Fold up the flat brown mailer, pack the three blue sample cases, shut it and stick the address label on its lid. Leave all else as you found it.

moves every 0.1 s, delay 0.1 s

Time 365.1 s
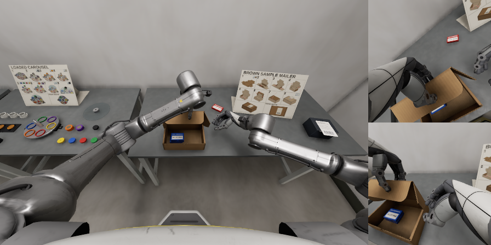C550 R541638366433574499499500600021t516532634i525569636m507570635r489570632e636593276 L506628377500596473500473404038t514476634i525422636m506422635r489421631e435604322 E500550

hold
R498500499
R497500499 Lt501497500
hold
hold
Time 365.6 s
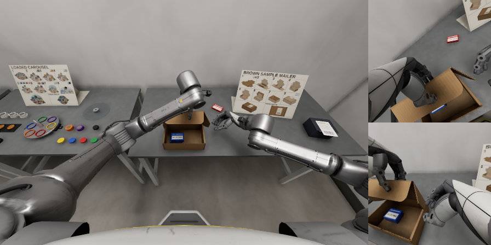C550 R541639366433575499499500600021t516532634i525569636m507570635r489570632e635594276 L506628377500596473500473404038t514476634i525422636m506422635r489421631e435604322 E500550

hold
R492500495t499496500i500504500m500504500r500504500
R484501490t499493500i500507500m500507500r500508500
R478502488t498490500i500510500m500510500r500510500
R477501489t498489500i500511500m500510500r500510500
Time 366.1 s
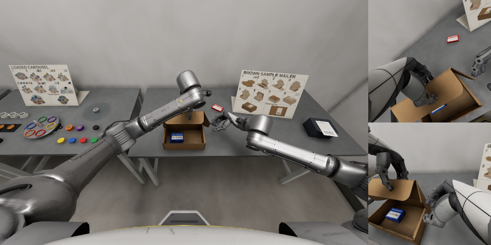C550 R537639364433575500499500600032t515527634i525575635m507575635r488576632e633598276 L506628377500596473500473404038t514477634i525422636m506422635r489421631e435604322 E500550

R478501491500501500500t498489500i500513500m500510500r500510500e488515503
R479501492t498491500i500514500m500509500r500509500
R485501495i500511499
Ri501507499
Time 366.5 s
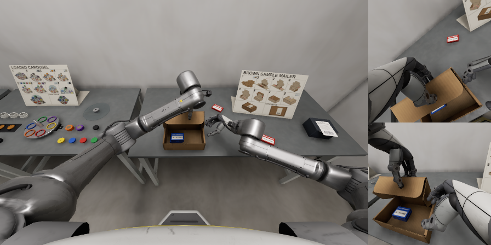C550 R529640361433575500500500600056t513515634i524588636m507587636r488587632e629603276 L506628377500596473500473404038t514476634i525422636m506422635r489421631e435604322 E500550

hold
Ri501502500 L499501500
R499499499i501501500
Ri501500501
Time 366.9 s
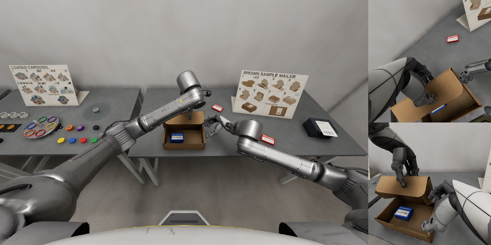C550 R528640360433575500500500600063t512513634i525594635m507589635r488589632e629604276 L506628377500596473500473404038t514476634i525422636m506422635r489421631e435604322 E500550

Ri501499501
R498498498i501498501
Ri500497500
Ri500497500
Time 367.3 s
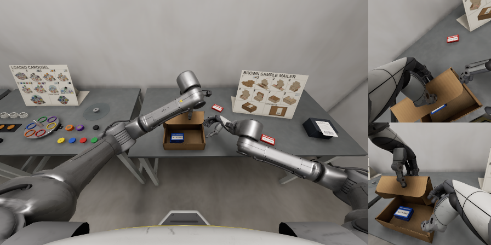C550 R528640360433575500500500600062t512513634i525593636m507589635r488589632e629604276 L506628377500596473500473404038t514476634i525422636m506422635r489421631e435604322 E500550

R499500499i500497500
hold
R499502497i500498500 L499502496504500500500
R500505494 L499504489510500500500
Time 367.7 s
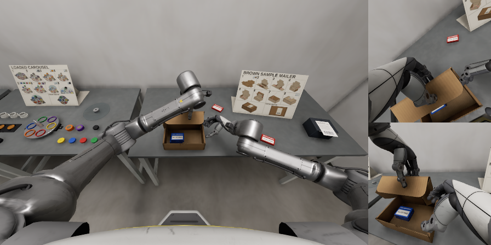C550 R528640360433575500500500600061t512513634i525590636m507589635r488589632e629604276 L506628377500596474500474404038t514476634i525422636m506422635r489421631e435604322 E500550

R499508491 L499507483515500500500t501496500
R499509490 L499508480517500500500
R499510490 L499509480517500500500
R500511491 L499510481516500500500
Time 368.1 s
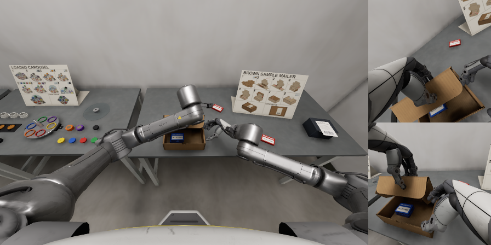C550 R528644357433574500500500600060t512513634i525589636m507589635r488589632e628606273 L506631371499600493500493400036t514475634i525422636m506422635r489421631e431610317 E500550

R500511492 L499511482516500499500t500499500
R499511492 L499512482516500499500
R498509494 L500509486513500500500
R498504496i501501500 L499505492e495503496
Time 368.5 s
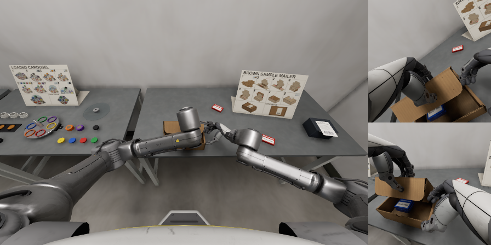C550 R528648354433575500500500600060t512513634i525588636m507589635r488589632e628609269 L506635365500599515500515401037t514475634i525422636m506422635r489421631e425617310 E500550

Lt500500499
Li500501500
Ri500501499
Lt500499500i500502499
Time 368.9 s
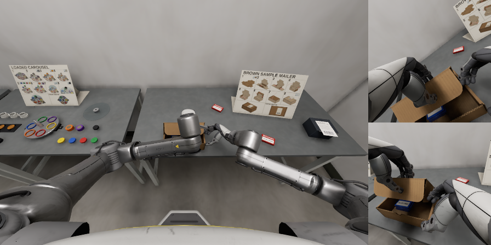C550 R528649353433575500500500600060t512512634i525589635m507589635r488589632e627610268 L506635364500598518500518402038t514476634i525422636m506422635r489421631e424617309 E500550

Lm500502499
hold
R499502499i500501501 L499504497504500500500t500498500m500501500r500503500
R500508497 L500510491511500500500t500493499i499504500m500501500r500506500
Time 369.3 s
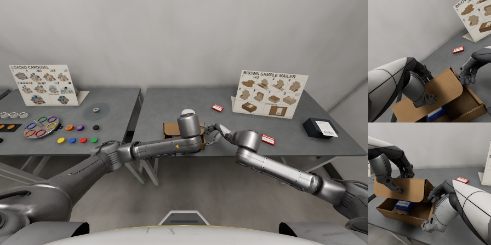C550 R528649353433575500500500600061t512512634i525589635m507589635r488589632e628610268 L506635364500598518500518402038t514477634i525423635m506422635r489421631e424617309 E500550

R509510503500499500500 L500511489513500500500t500493499i499503500
R525507518500498500500i501500500 L499506492t500494499
R528503536499496499500 Lt500494499i500504499m500502499
R516503549498493498500e504460554 Lt500494499
